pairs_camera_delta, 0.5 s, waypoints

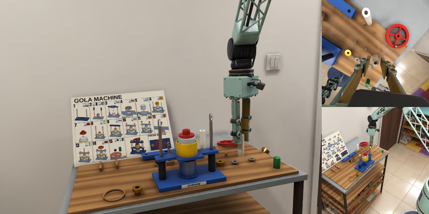R 316 117 946, 6 98 18, 75 -16 64, 44. Base. Camera 1270, -6 -98 -18

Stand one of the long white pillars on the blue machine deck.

rotation rx=+0.1 ry=+0.0 rz=+0.0 grip=-27 | base forward=+0 left=+0 turn_left=+0.0
